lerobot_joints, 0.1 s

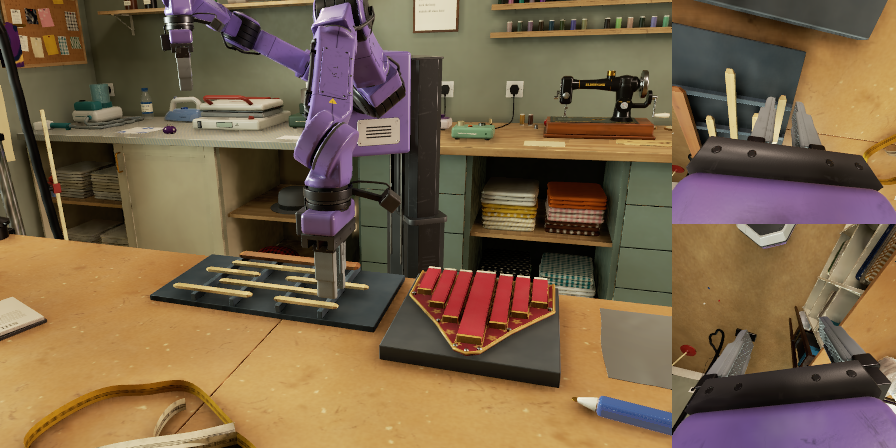R joints 119 5 90 66 69 129 -162, 487 41 314, 0 0 -100, 0 100 0, 94. L joints 143 43 -55 73 30 -63 -88, 295 733 60, 0 0 -100, 54 84 0, 26. Torso joints 780. Camera 455 1491 408, -21 -93 -31, -97 23 -3
{"right_j1.pos": 118.6, "right_j2.pos": 4.6, "right_j3.pos": 90.0, "right_j4.pos": 66.4, "right_j5.pos": 69.1, "right_j6.pos": 129.5, "right_j7.pos": -161.9, "right_grip.pos": 100, "left_j1.pos": 143.4, "left_j2.pos": 42.8, "left_j3.pos": -55.0, "left_j4.pos": 73.4, "left_j5.pos": 29.8, "left_j6.pos": -63.2, "left_j7.pos": -88.0, "left_grip.pos": 27, "t1.pos": 779.6}

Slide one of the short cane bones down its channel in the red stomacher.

{"right_j1.pos": 118.6, "right_j2.pos": 4.5, "right_j3.pos": 90.0, "right_j4.pos": 66.3, "right_j5.pos": 69.1, "right_j6.pos": 129.5, "right_j7.pos": -161.9, "right_grip.pos": 100, "left_j1.pos": 141.9, "left_j2.pos": 44.6, "left_j3.pos": -53.9, "left_j4.pos": 73.4, "left_j5.pos": 29.1, "left_j6.pos": -60.9, "left_j7.pos": -89.1, "left_grip.pos": 27, "t1.pos": 779.6}
